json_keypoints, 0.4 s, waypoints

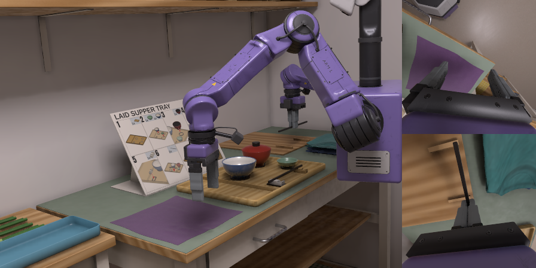R 382 -501 907, 0 -1 -100, -94 34 0, 6. L 417 423 923, 0 0 -100, 0 100 0, 94. Base. Camera -33 1514 1304, 38 -91 -20, -93 -37 -7
{"right": {"points": [381.7, -499.6, 1027.1, 393.7, -505.2, 907.2, 369.4, -496.4, 907.1]}, "left": {"points": [417.3, 422.4, 1042.9, 417.4, 479.5, 922.9, 417.4, 365.5, 922.8]}, "base": [0.0, 0.0, 0.000]}

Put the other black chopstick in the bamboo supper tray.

{"right": {"points": [381.8, -333.9, 1040.5, 390.4, -337.5, 920.4, 371.5, -330.9, 920.5]}, "left": {"points": [417.4, 422.7, 1042.7, 417.5, 479.7, 922.7, 417.5, 365.7, 922.7]}}
